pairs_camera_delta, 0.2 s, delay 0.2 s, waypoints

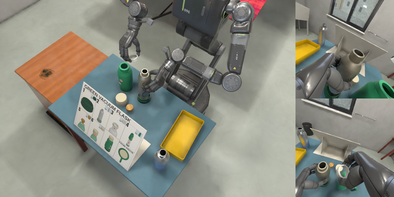R -72 -208 1169, 21 71 68, -75 56 -36, 40, tips 15 18 124, 22 73 126, 4 74 126, -12 67 122, -28 69 109. L -20 -88 1244, -87 26 41, -1 -86 51, 58, tips 15 -10 124, 21 -82 125, 4 -85 125, -13 -84 121, -27 -81 109. Base. Camera 1926, 2 -51 -86

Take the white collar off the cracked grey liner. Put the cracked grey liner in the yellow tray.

R: position x=+1 y=+0 z=+0 rotation rx=+0.3 ry=-0.3 rz=+0.3 grip=-15 thumb thumb_x=+2 thumb_y=+17 thumb_z=-3 index index_x=-1 index_y=-11 index_z=-2 middle middle_x=+0 middle_y=-8 middle_z=-2 ring ring_x=+0 ring_y=+0 ring_z=+0 little little_x=+0 little_y=+0 little_z=+0 | L: position x=+0 y=-1 z=-2 rotation rx=+0.0 ry=-0.5 rz=+0.0 grip=-15 thumb thumb_x=+2 thumb_y=-26 thumb_z=-4 index index_x=+0 index_y=+14 index_z=-1 middle middle_x=+0 middle_y=+7 middle_z=-1 ring ring_x=+0 ring_y=+3 ring_z=+0 little little_x=+0 little_y=-1 little_z=+0 | base forward=+0 left=+0 turn_left=+0.0
